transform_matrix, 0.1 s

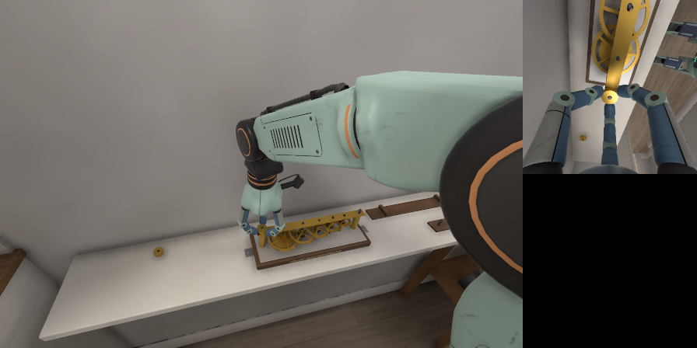R 409 107 103, 0 0 -100, -94 33 0, 24, tips 0 -19 147, 18 10 147, -17 10 147. Base. Camera 65 190 558, 75 -18 -63, -23 -97 0
matrix: -0.334 -0.943 0.000 0.409 -0.943 0.334 0.000 0.107 0.000 0.000 -1.000 0.103; gripper: 0.024; thumb: 0.000 -0.019 0.147; index: 0.018 0.010 0.147; middle: -0.017 0.010 0.147
base: 0.000 0.000 0.000

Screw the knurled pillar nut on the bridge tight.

matrix: -0.485 -0.875 0.000 0.408 -0.875 0.485 0.000 0.109 0.000 0.000 -1.000 0.103; gripper: 0.007; thumb: 0.000 -0.017 0.147; index: 0.014 0.008 0.147; middle: -0.011 0.007 0.147
